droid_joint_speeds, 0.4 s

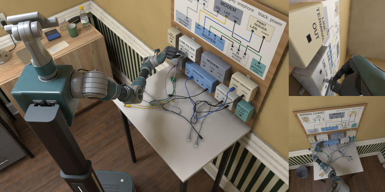R joints 30 17 -1 50 -111 -99 98, 517 -523 258, -22 -97 0, -7 1 100, 0, tips 14 35 125, 16 55 126, 7 45 63, -10 43 56, -22 42 51. Torso joints 864. Base. Camera -626 -485 1248, 64 11 -76, 8 -99 -8

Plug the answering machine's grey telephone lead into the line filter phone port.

[-0.07, 0.00, 0.01, 0.16, 0.06, 0.15, -0.17, 1.00, 0.000, 0.000, 0.000, 0.000, 0.000, 0.000, 0.000, 0.000, 0.000, 0.000, 0.000, 0.000, 0.000, 0.000, 0.000, 0.000, 0.000, 0.000, 0.000]
